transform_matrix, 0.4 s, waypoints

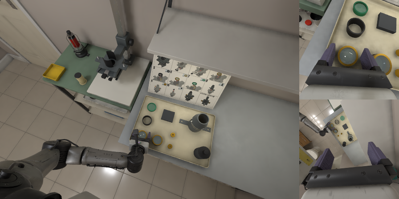R 554 18 711, 6 15 -99, 97 -23 2, 94. L 322 119 30, 77 20 -60, 25 -97 0, 70. Base. Head 24 66. Camera 214 24 817, 37 17 -91, 41 -91 0
right matrix: 0.226 0.972 0.059 0.554 0.961 -0.233 0.152 0.018 0.162 0.022 -0.987 0.711; gripper: 0.094
left matrix: 0.585 0.247 0.772 0.322 0.147 -0.969 0.198 0.119 0.797 -0.003 -0.603 0.030; gripper: 0.070
base: 0.000 0.000 0.000
head: 0.420 1.152

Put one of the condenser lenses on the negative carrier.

right matrix: 0.226 0.972 0.058 0.554 0.961 -0.233 0.152 0.018 0.162 0.022 -0.987 0.711
left matrix: 0.586 0.246 0.772 0.322 0.146 -0.969 0.198 0.119 0.797 -0.003 -0.604 0.029; gripper: 0.030
